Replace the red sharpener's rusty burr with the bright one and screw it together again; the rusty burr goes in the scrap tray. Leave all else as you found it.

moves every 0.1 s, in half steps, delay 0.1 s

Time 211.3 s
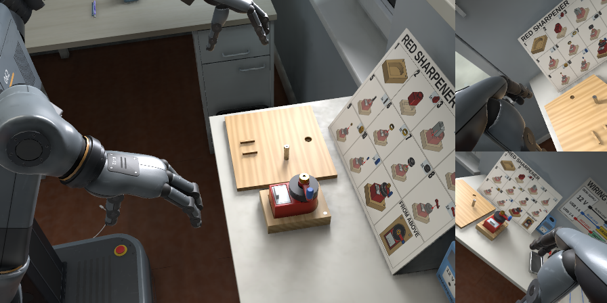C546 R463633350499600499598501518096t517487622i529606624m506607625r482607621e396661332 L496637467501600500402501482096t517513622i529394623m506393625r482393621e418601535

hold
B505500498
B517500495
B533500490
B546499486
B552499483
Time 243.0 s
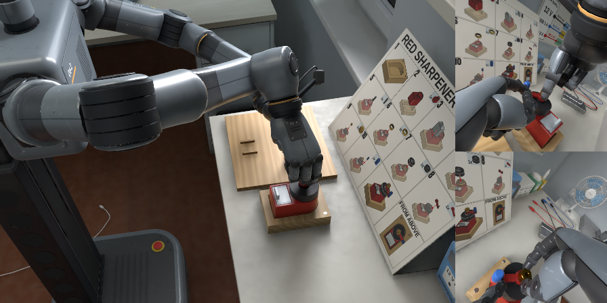C546 R526674398499600500548500412004t516531623i525560625m506544571r487540563e456595357 L515680416472547416405501532000t535423594i530390621m506460565r487463560e451667533

R502498499502394499500m500500497r500500497e430514423
R502498499502394499500m500500497r500500497
R502498499502394499500
R502498499502396499500m500500497r500501497
R502498499502398499500e450510467
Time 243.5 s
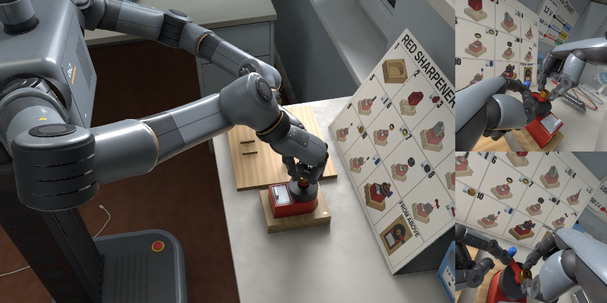C546 R527674397499600499600501492004t515532623i525560625m506544567r487541559e439601340 L515680416472547417405501532000t535423594i530390621m506460565r487463560e451667533

R503498501501408497500t505515496m500500497r500501498
R503498501501422497500
R502498499502428499500
R504498501503430501500m500501499r500501499
R504498501500430500500e524510508
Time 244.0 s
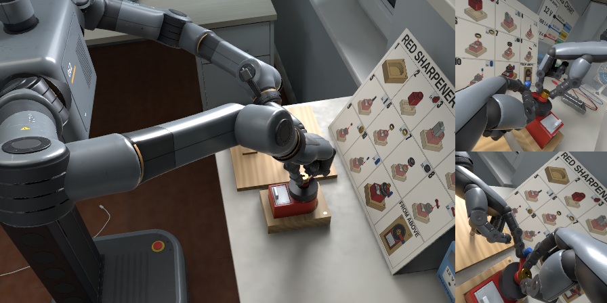C546 R528674398501600500578500563004t516531623i525560625m506544564r487542557e436601339 L515680416472547416405501532000t535423594i530390621m506460565r487463560e451666533

R501500502500428500500e530524506
R499500504500418500500e542536510
R501498504500408500500
R501500504501400502500
R499500504499396503500
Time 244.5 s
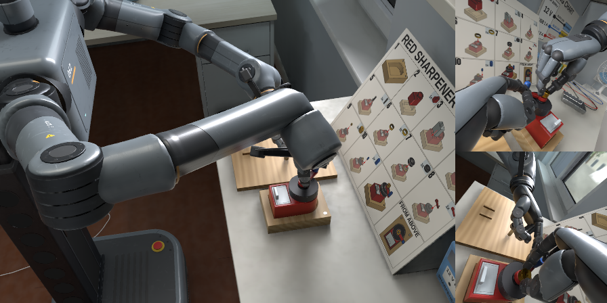C546 R528673398502600500510499600005t517531623i525560625m506545563r486543556e449608343 L515680416472547417405501532000t535423594i530390621m506460565r487463560e451666533

R498500505498396501500
R497500503498394501500e574522569
R496500501498394501500
R496500501496394501500e558510577
R496500501496394501500
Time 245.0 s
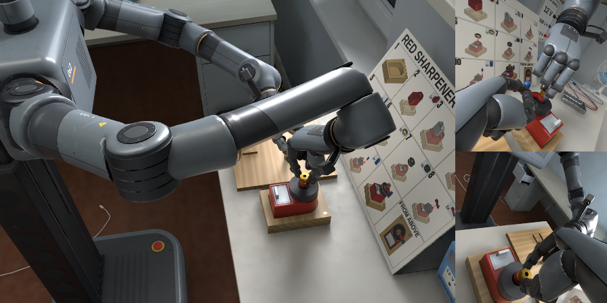C546 R527674400502600502422500563005t517531623i525560625m506545563r486543556e467614360 L515680416472547416405501532000t535423594i530390621m506460565r487463560e451666533

R498498501496396499500e536504564
R497500499496400499500
R497498497496410499500e515488535
R497498497496442499500
hold
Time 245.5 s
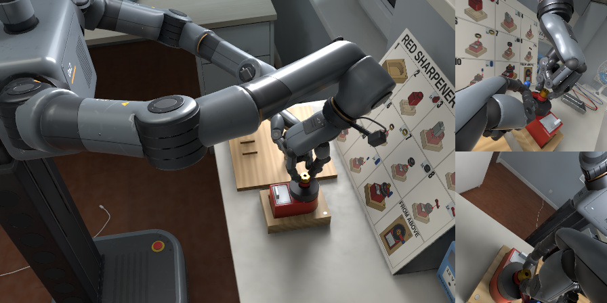C546 R526673400500600502401501487005t517531624i525560625m506545563r486543556e472614371 L515680416472547416405501532000t535423594i530390621m506460565r487463560e450666533

R499500498498496501500
hold
hold
Rt503513496i499487495
Rt501505499i500495499
R500498500499498498500t500499500i500501500
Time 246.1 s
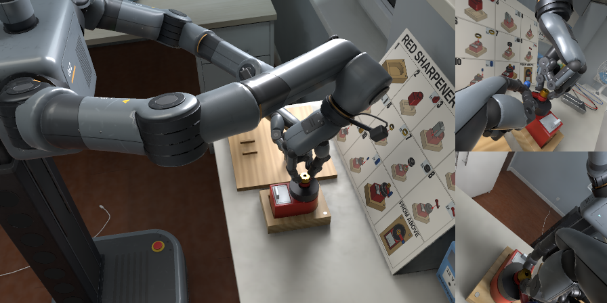C546 R526674400500600502401500485005t516531624i525560625m506545563r486543556e472614372 L515680416472547416405501532000t535423594i530390621m506460565r487463560e450666533

R500498500499504498500t500499500i500501500
R502496499500538500500t500498500i500501500e496496495
R504494499500576500500t500498500i500502500
R504492499500596500500t500497500i500503500e481494466
R501492497502604499500t500499500i500502499e471486449
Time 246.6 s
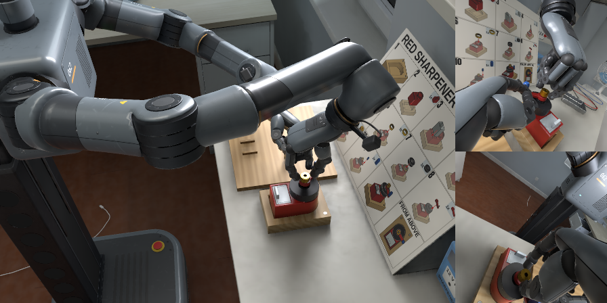C546 R527673400501600501405501531010t516528624i525564626m506545563r486543556e470613368 L516680416472547416405501532000t535423594i530390621m506460565r487463560e451666533

R503492497502606499500m500500501r500500501e460484438
R501494497503606501500t501501500m500499505r500499505e450482431
R501498497503606501500m500500506
R501498497502604499500m500500506r500499505
R499500496502604499500m500500506r500499505e424472436
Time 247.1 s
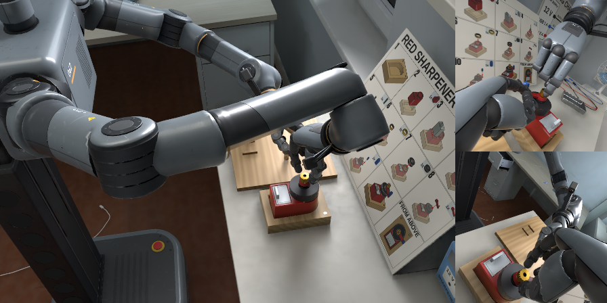C546 R528671399501600500474500597010t517528624i525565625m506544570r487541561e456608350 L516680416472547417405501532000t535423594i530390621m506460565r487463560e451666533

R499498496502604499500m500499505r500499505
R497498497501598497500
R497498499501590497500
R497498499501584497500e447480477
R498500501501578497500
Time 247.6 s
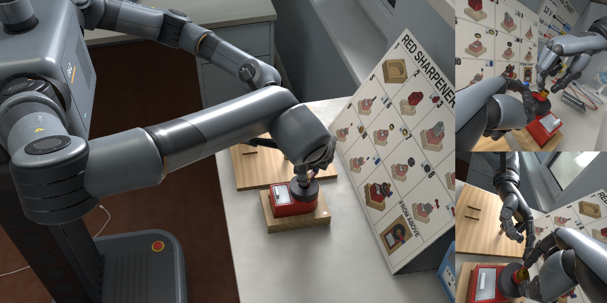C546 R528671397500600499559500581010t517528624i525565625m506543574r487540566e439602340 L515680416472547417405501532000t535423594i530390621m506460565r487463560e451666533

R497498503502572499500
R494500502500570500500
R494500502499572498500
R496500501501576497500
R496500501502586499500e517492513
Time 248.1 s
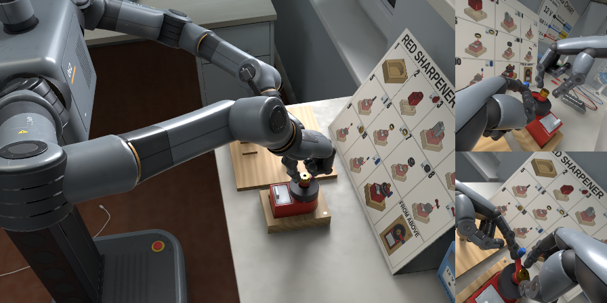C546 R527671397500600500597500524010t517528624i525565625m506543574r487540566e434602337 L515680416472547417405501532000t535423594i530390621m506460565r487463560e451666533

R496500501500598500500
R497500503498604501500
R497502503498606501500
R498502501498606501500e573474565
R498502501498604501500
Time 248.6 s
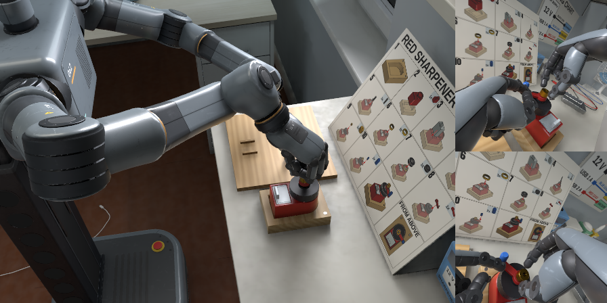C546 R526672397500600501576501435010t517528624i525565625m506543574r487540566e449597348 L515680416472547417405501532000t535423594i530390621m506460565r487463560e451666533

R497502503498606501500e569484579
R495508504499606503500
R498508505499600503500
R498510505499592503500e545508565
R497506503499560503500
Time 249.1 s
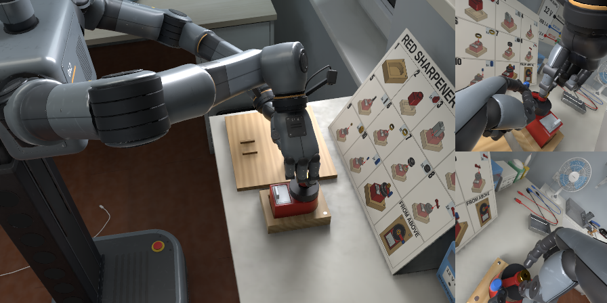C546 R526673398501600501492501400010t517528624i525565625m506543574r487540566e464597367 L516680416472547416405501532000t535423594i530390621m506460565r487463560e451667533

R499502503499522503500
R498500501
hold
Rt500503500i500499500
Rt500506500i500496500
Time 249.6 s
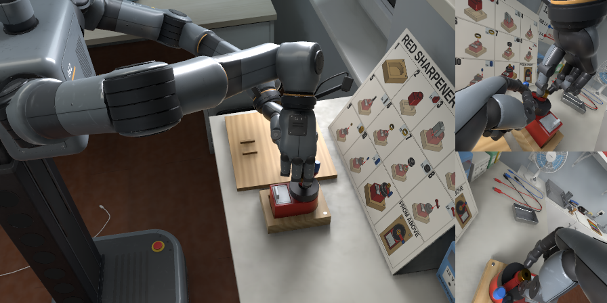C546 R526673399500600501482501402009t517528624i525564625m506543574r487540566e465597369 L515680416472547417405501532000t535423594i530390621m506460565r487463560e451667533

R498500501
Rt500500499i500496500
R499500498500494500500t500504499i500497499
R499500498500464500500t501510497i499492497m500500498r500500498
R499500498500430500500t502517495i499488495m500500497r500500497
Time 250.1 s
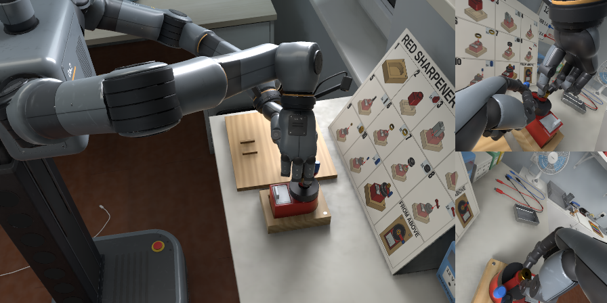C546 R526674399500600500494500400005t517531624i525561625m506543574r487540566e464597367 L516680416472547416405501532000t535423594i530390621m506460565r487463560e451667533

R499498496502408499500t502517495i499486495m500500497r500500497e457492441
R499498496502398499500m500500497r500500497
R501498497502396499500m500500497r500500497
R502500499502394499500m500500497r500500497e433512426
R502498499500394500500t504514496m500500497r500500497
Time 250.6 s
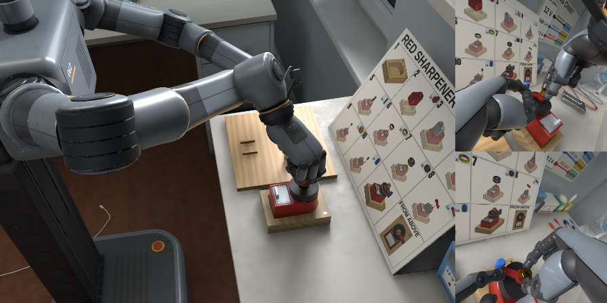C546 R526674398499600500576501435003t515533623i525561625m506544569r487541561e450597349 L515680416472547417405501532000t535423594i530390621m506460565r487463560e451666533

R500498500502394499500
R502498499502394499500m500500497r500501498
R503498501502396499500
R504498501501408497500
R504498501504420499500m500501498r500501499
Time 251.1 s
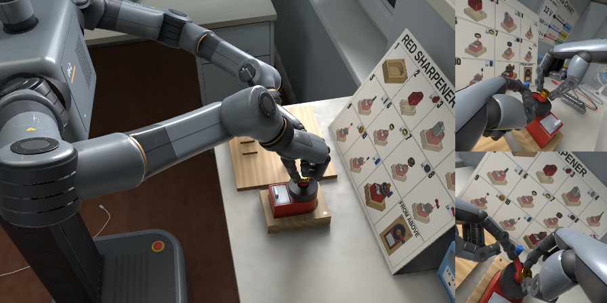C546 R527674398500600499597500524003t516533623i525561625m506544565r487541558e435602338 L515680416472547416405501532000t535423594i530390621m506460565r487463560e450666533

R504498499502426499500e497490503
R504498499502430499500
R504498501500432500500e520502510
R503500503500432500500e528518507
R501500504500424500500e539530509
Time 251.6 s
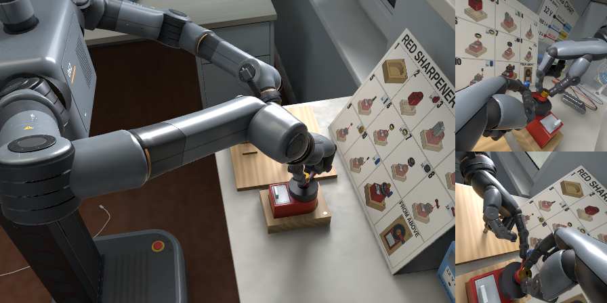C546 R528674398501600500562500579004t516533623i525561625m506545564r487542557e438602339 L515680416472547416405501532000t535423594i530390621m506460565r487463560e451666533

R501500504500414500500
R501500504501404502500
R499498504499398503500
R499500504498394501500e576526558
R497500503498394501500
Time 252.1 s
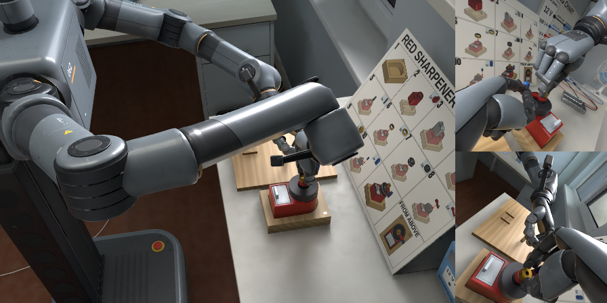C546 R528673399502600500477500597004t516533623i525561625m506545564r487542557e455610348 L516680416472547416405501532000t535423594i530390621m506460565r487463560e451666533

R497498503498394501500e569520573
R496500501498394501500
R496500501496394501500e551508575
R496500499496394501500
R496498499496398499500e530502553
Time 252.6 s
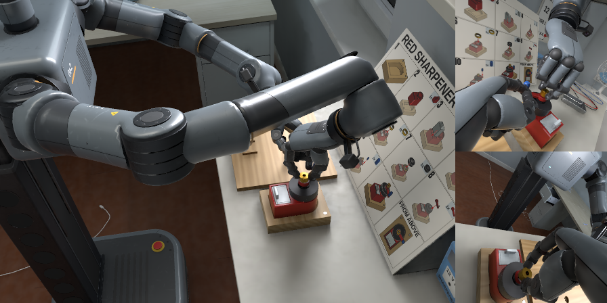C546 R527673400501600503406500534004t516533623i525561625m506545564r487542557e470614366 L516680416472547416405501532000t535423594i530390621m506460565r487463560e451666533

R495500498496404499500
R497500497496432499500t505515495r500501499e510496522
R499498498496468501500
hold
R499500498497500499500
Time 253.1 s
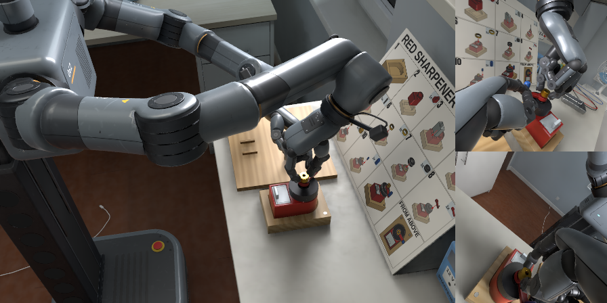C546 R526673400500600502401500485004t517533623i525562625m506545564r486543556e472614372 L515680416472547416405501532000t535423594i530390621m506460565r487463560e451666533

R499500498
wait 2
Rt503514496
Rt501507498i499493498
R500500500500498500500t500499500i500501500
hold
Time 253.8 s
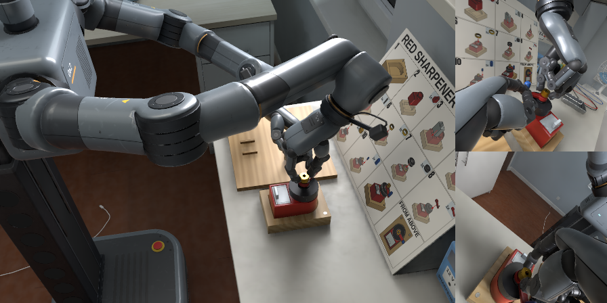C546 R526673400501600501401501485005t517532623i525562625m506545564r486543556e472613372 L515680416472547416405501532000t535423594i530390621m506460565r487463560e451666533

R500498500500506500500t500499500i500502500
R500496500500542500500t500499500
R502492499500582500500t501499500i500501500e488494479
R503490497502604499500e479488461
R504490499502610499500i500499500e467486444
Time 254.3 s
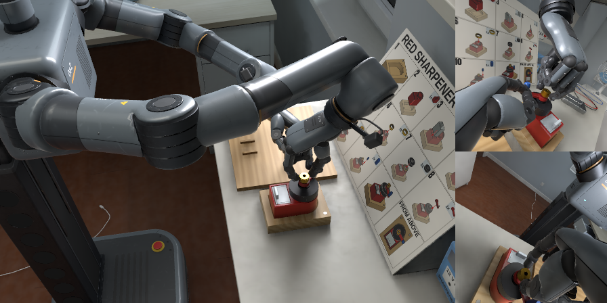C546 R527672400501600500403501525008t517530624i525564625m506545564r486543556e470612367 L516680416472547416405501532000t535423594i530390621m506460565r487463560e451666533

R501494497502612499500t500498500i500499500m500499503r500499502e456484431
R501496497502614499500i500500499m500500506r500499505
R501498497502614499500i500501500m500500506r500499505e432476425
R501498497502612499500m500500506r500499505
R499498496502612499500m500500505r500499505
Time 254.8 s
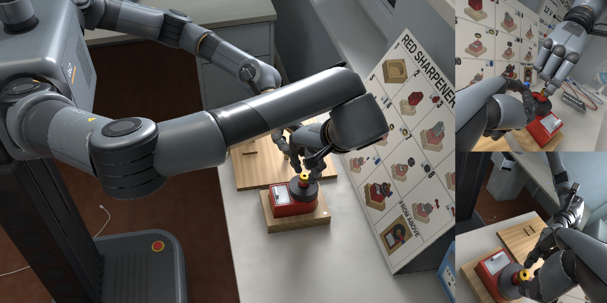C546 R528671399501600499474501597010t517528624i525564625m506544570r487542561e454607349 L515680416472547417405501532000t535423594i530390621m506460565r487463560e451667533

R499498496502610499500m500500504r500499504e419474446
R497496499504598499500r500499503
R497498499503584497500e444480474
R497500499501578497500
R496498501501574497500
